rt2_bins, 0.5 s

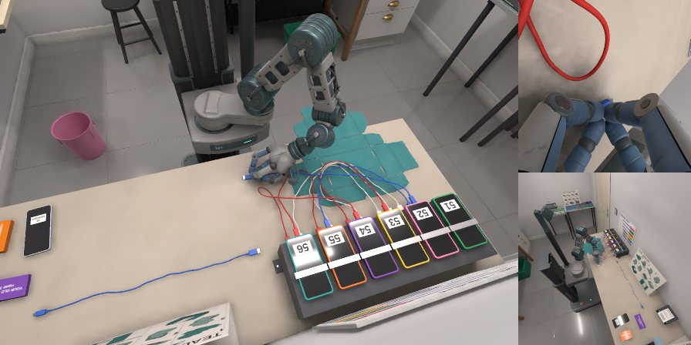R 326 78 846, -10 -76 -64, -76 -36 54, 6, tips 0 -13 155, 11 0 155, 0 12 155, -11 0 154. Base. Camera 779 -64 1668, -47 17 -86, 29 96 2

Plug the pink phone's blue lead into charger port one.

0 128 128 127 128 128 128 233 128 128 128 130 128 128 128 128 128 127 128 128 128 128 128
